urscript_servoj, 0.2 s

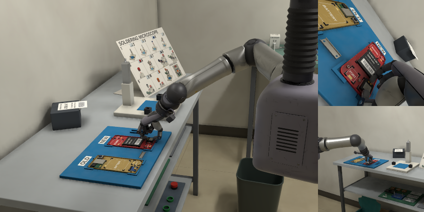R joints 107 57 54 107 60 40 -127, 536 -169 17, 0 -2 -100, 97 25 0, 11, tips 15 22 91, 14 54 92, 6 37 54, -9 35 49. Torso joints 721. Camera -53 769 586, 47 -80 -37, -87 -49 -4
servoj([1.8595, 0.9878, 0.9507, 1.8747, 1.0504, 0.6923, -2.2189])
rq_move(220)
set_thumb([0.015, 0.022, 0.091])
set_index([0.014, 0.054, 0.092])
set_middle([0.006, 0.037, 0.054])
set_ring([-0.009, 0.035, 0.049])
set_torso([0.721])

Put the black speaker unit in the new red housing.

servoj([1.8478, 1.0020, 0.9552, 1.8497, 1.1309, 0.6406, -2.2734])
rq_move(255)
set_thumb([0.015, 0.027, 0.090])
set_index([0.015, 0.050, 0.090])
set_middle([0.006, 0.038, 0.054])
set_torso([0.720])
